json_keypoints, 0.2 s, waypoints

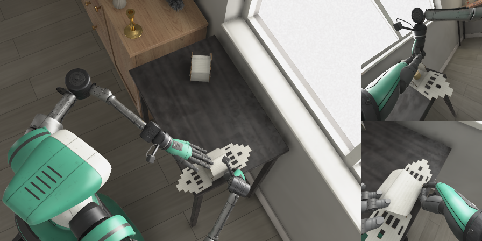R 579 -257 833, -33 42 -84, 91 -8 -40, 0, tips 33 78 94, 29 111 121, 5 40 64, -10 38 59, -22 37 55. L 489 -131 883, -4 -31 -95, -65 73 -21, 29, tips 55 -104 74, 27 -143 97, 4 -152 103, -17 -140 103, -39 -121 88. Base. Camera 116 -503 2450, 28 31 -91, 76 -65 2
{"right": {"points": [619.4, -307.5, 934.5, 570.2, -256.5, 837.2, 588.5, -258.1, 829.2], "thumb": [32.7, 77.7, 93.9], "index": [29.4, 111.2, 121.0], "middle": [5.4, 40.3, 64.1], "ring": [-10.0, 37.9, 58.9], "little": [-22.2, 37.2, 54.7]}, "left": {"points": [493.8, -93.5, 996.5, 473.5, -113.3, 877.3, 505.4, -148.8, 887.8], "thumb": [55.4, -103.8, 74.2], "index": [27.3, -143.2, 97.2], "middle": [3.9, -152.0, 103.5], "ring": [-17.1, -140.4, 103.0], "little": [-39.0, -120.5, 88.4]}, "base": [0.0, 0.0, 0.000]}

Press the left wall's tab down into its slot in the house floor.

{"right": {"points": [622.8, -307.2, 925.8, 570.5, -256.6, 829.9, 588.6, -257.9, 821.4], "thumb": [32.7, 77.7, 93.8], "index": [26.4, 114.6, 119.4], "middle": [5.4, 40.3, 64.0], "ring": [-10.0, 37.3, 59.8], "little": [-22.0, 36.9, 55.2]}, "left": {"points": [484.4, -105.6, 993.4, 485.9, -109.7, 871.2, 512.6, -146.6, 881.7], "thumb": [54.9, -104.0, 74.3], "index": [27.2, -142.8, 97.6], "middle": [-3.2, -149.8, 104.9], "ring": [-9.3, -143.0, 98.4], "little": [-39.5, -122.9, 84.9]}}
